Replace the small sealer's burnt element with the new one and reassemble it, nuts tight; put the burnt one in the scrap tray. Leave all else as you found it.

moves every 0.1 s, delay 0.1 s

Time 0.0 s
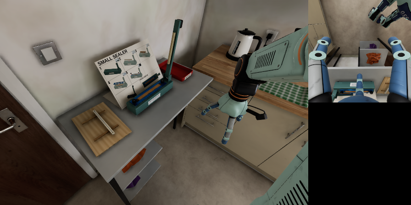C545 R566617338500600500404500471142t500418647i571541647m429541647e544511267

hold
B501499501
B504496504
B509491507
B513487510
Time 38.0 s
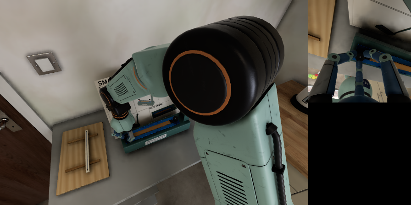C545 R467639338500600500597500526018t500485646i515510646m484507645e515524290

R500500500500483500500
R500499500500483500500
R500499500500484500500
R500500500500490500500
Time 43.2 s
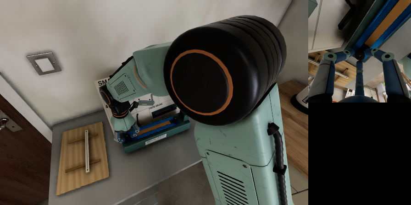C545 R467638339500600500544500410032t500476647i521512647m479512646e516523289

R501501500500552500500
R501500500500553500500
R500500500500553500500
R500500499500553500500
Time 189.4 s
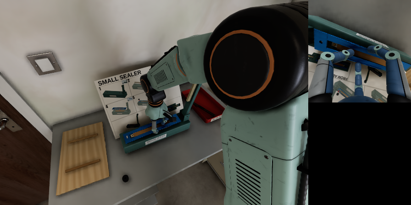C545 R502637352507600502403507475042t500476644i530513646m471512646e528520291

R499501501499501500500
R500501501499500500500
R500501501500499500500
hold
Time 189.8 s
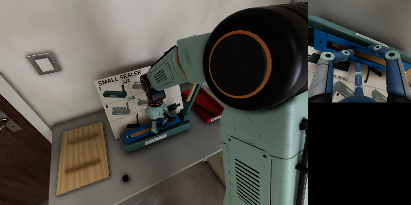C545 R502637353507600502403507475042t500476644i530512646m471511645e528521291

R500500500i488498497
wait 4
R500501501
hold
R500501501
R501501501500499500500
R501501500
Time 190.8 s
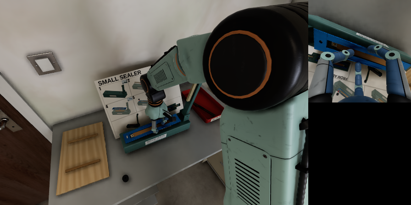C545 R502637353507600502403507475042t500476644i530512646m472511645e528521291

R501501499
hold
R500501498500501500500
hold
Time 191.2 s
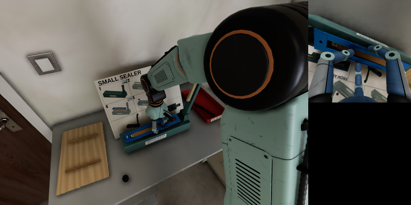C545 R502637353506600502404507474042t500476644i530513646m471511646e528520291

R500501499500501499500
R499501501
hold
R500501501
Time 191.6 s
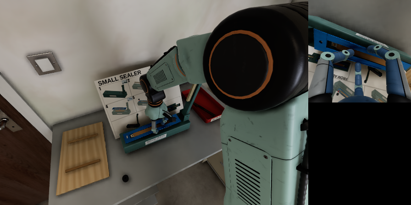C545 R502637353507600502403508476042t500476644i530512646m471511645e528520291

R501501501500499500500
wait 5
R500500501
hold
R500501501
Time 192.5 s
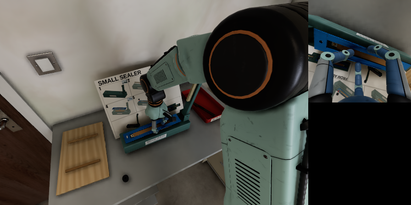C545 R502637353507600502404507475042t500476644i530512646m471511645e528520291

R501501501500499500500
R501501500
R501501499
R501501498500501500500
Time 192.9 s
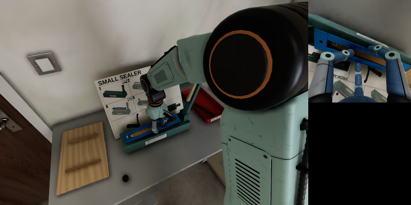C545 R502637353507600502404507474042t500476644i530513646m471511646e528520291

hold
R500501499499501500500
R499501500499501500500
R499501501500501500500
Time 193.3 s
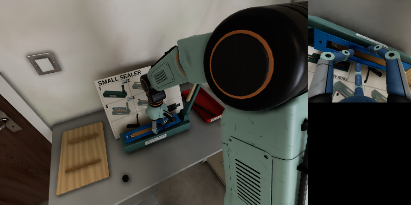C545 R502637352507600502403507475042t500476644i530512646m471511646e528520291

R499501501
R500501501500499500500
hold
hold
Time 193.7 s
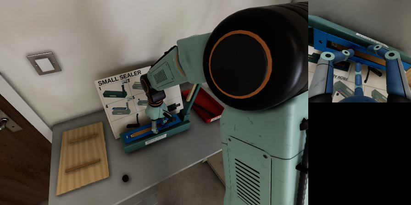C545 R502637353507600502403507475042t500476644i530512646m472511645e528521291

R500500500
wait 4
R500501501
hold
R500501501
R500501501500499500500
R501501500
R501501499
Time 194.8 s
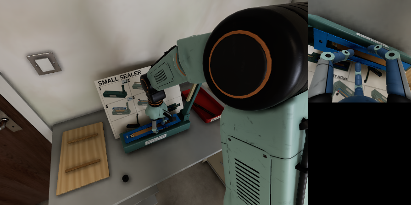C545 R502637353507600502404507474042t500476644i530512646m472511645e528521291

hold
R500501499500501500500
hold
R500501499500501499500
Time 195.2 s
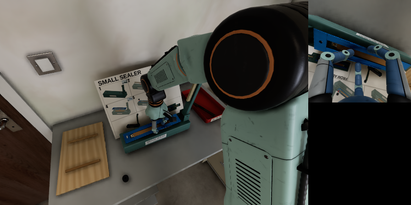C545 R502637353506600502403507475042t500476644i530512646m471511646e528520291

hold
R499501501
hold
R501501501500499500500
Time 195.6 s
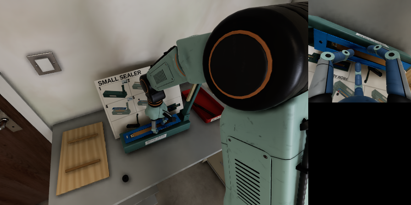C545 R502637353507600502403507476042t500476644i530512646m471511645e528521291

hold
R500500500
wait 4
R500501501
hold
hold
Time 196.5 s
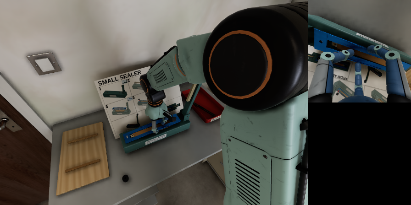C545 R502637353507600502404507475042t500476644i530512646m471511645e528521291

R501501501
R501501500500499500500
R501501499
R501501499500501500500
R500501499
R500501499499501500500
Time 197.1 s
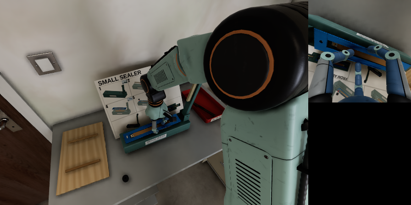C545 R502637353507600502404507475042t500476644i530513646m471512646e528520291

R500501499499501500500
R499501500500501500500
R499501501
R500501501500499500500
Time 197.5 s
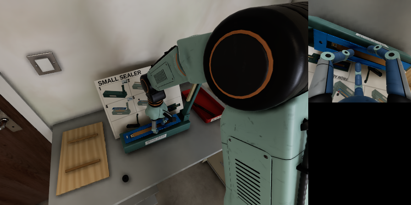C545 R502637352507600502403507476042t500476644i530512646m471511645e528520291

hold
hold
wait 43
R500499500
R500498500
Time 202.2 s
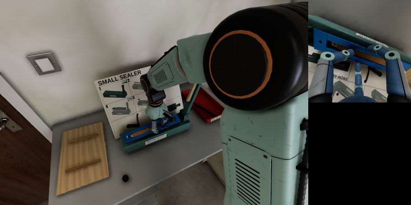C545 R502637353507600502403507475042t500476644i530512646m471511645e528520291

R500498501
R500499502500499500500
hold
hold
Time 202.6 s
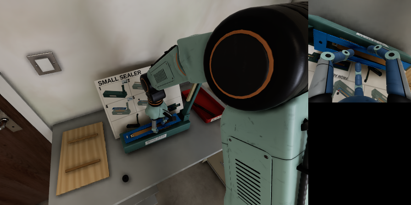C545 R502637353507600502404507474042t500476644i530512646m471512646e528520291

hold
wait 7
R500501500
R500503500
R501504500
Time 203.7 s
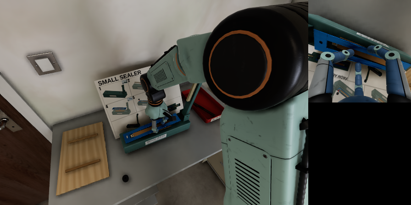C545 R502637353507600502404507474042t500476644i530512646m471512646e528521291

R501504500
R500504500
R500504500
R500504500
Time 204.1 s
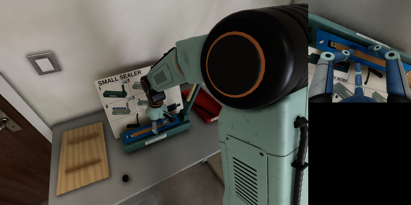C545 R502639353507600502404507474042t500476644i530513646m471512646e527521292

R500504500
R500500500
hold
R500500500
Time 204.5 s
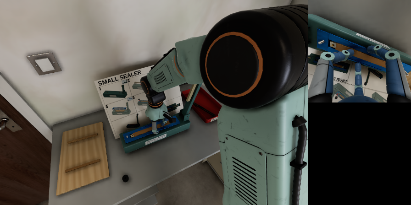C545 R502639353507600502404507474042t500476644i530512646m471512646e527521292

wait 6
Ri490498497m510498497
Rt500495501i494500498m505501498
Rt500487502i502505500m497505500
Rt500483503i507508501m492508501
Rt500487502i508509501m492509501
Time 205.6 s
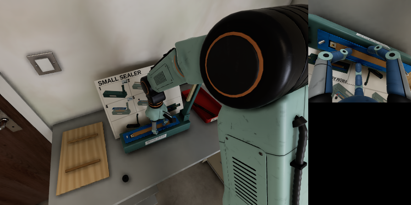C545 R502639353507600502404507474050t500468645i530514646m470514645e527521292

hold
Ri502502500m498503500
hold
R500498500
R501488499
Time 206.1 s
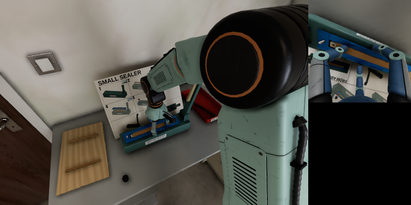C545 R502639353507600502404507474069t500458647i537521647m463521646e527521292

R505480498500502500500t500507500i494496500m506496500
R517484494500508500500t500512500i489494500m510494500
R528493490501513500500t500512500i489494500m510494500
R536499487501516499500t500506500i491495500m509495500
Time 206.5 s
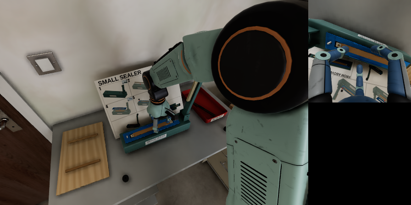C545 R505633352507600502402507480057t500464647i532518647m468519646e530519288

R540502486501517499500t500505500m504498500
R541504486501518499500t500501500i499499500m501499500
R541504487501519499500t500505499i495497498m504498499
R541503489501518499500t500501500i499499500m500499500
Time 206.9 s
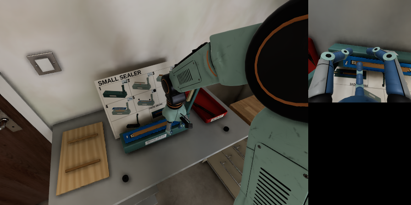C545 R522634346508600502400507505040t500472647i524514647m475514646e536515282

R541503492501518499500t500504499i495497499m504498499
R541503497501518499500t500499500i501501500m500500501
R540503502501518499500t500499500i501501500
R540503507501518499500
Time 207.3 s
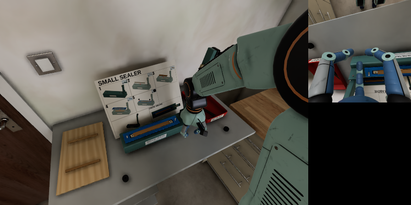C545 R540635342508600501406507533033t500475646i521512646m478513646e541514278

R539503512501518499500
R540504516501518499500
R540505519501518499500
R540504519501518498500
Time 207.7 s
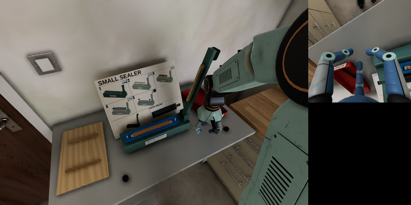C545 R558637347509600500419507558037t500474646i522513646m477513647e545515284

R541504518502518498500
R542504516502518499500
R543504514502518499500
R542504512501518499500
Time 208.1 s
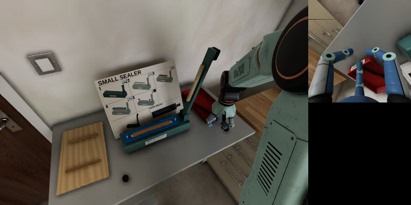C545 R576639354509600499438506578037t500474646i522513646m477513647e551519292

R537505510501516499500
R525508507501510499500
R513509504501505499500
R505507502
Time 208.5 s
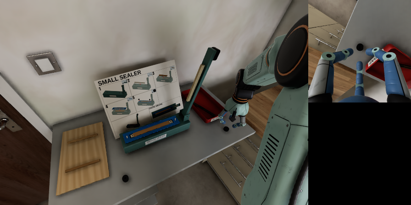C545 R591641358510600498457506590037t500474646i522513646m477513647e557523299

R502504501
hold
hold
R500500500500501500500
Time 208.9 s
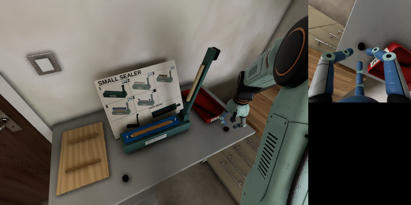C545 R593643359510599499458506591037t500474646i522513646m477513647e559525300

hold
hold
R499507500m502499499
R499514500t500504499i495497499m506496498
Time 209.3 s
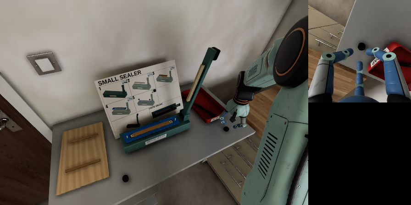C545 R593643359510599499459506591037t500474646i522513646m477513647e559525300

R499519501t500499500i501500500m501499499
R499521500t500503499i497498499m504498499
R500518500t500500501i502501501m498501501
R500514499m498501501
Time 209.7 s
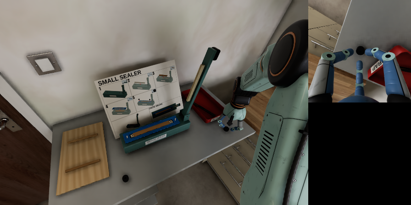C545 R593651359510599498459506591032t500475646i521512646m480511646e560528304

R500509499t500499501
R500506500
hold
R500501500
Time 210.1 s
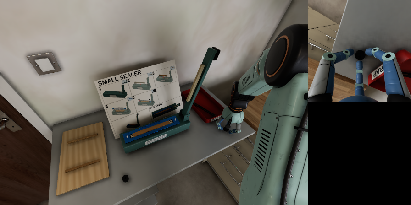C545 R593655359510599498459506591034t500475647i522513647m478512647e561529307

Rt500506500i495497500m504498500
hold
Rt500506500i495497500m504498500
Rt500506500i495497500m504498500
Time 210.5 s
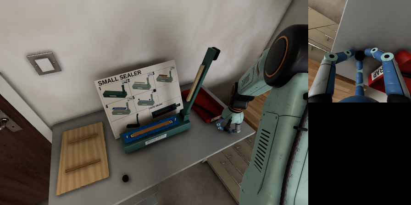C545 R593656359510599499459506591027t500479647i519511647m481511647e561530307

Rt500506500i495497500m504498500
R500501500t500501500i499500500m505497500
Rt500504498i495497497m504497498
Rt500507496i491494495m508495495
Rt500510495i487492493m511494493
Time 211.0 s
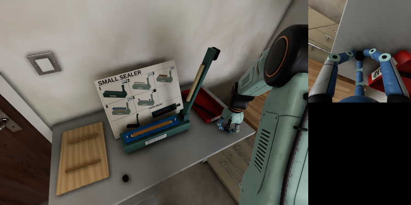C545 R593656359510599499459505591021t500483648i516510647m484509647e561530307

R500500500t500507497i491495496m508496496
Rm507496497
hold
hold
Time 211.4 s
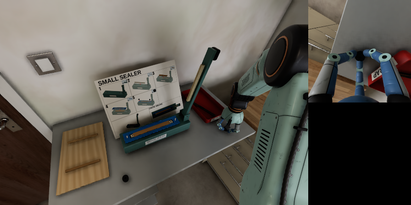C545 R593656359510599499459506591020t500484647i516509647m484509646e561530307

hold
R500499500
R500496500
R500492500
R500490500
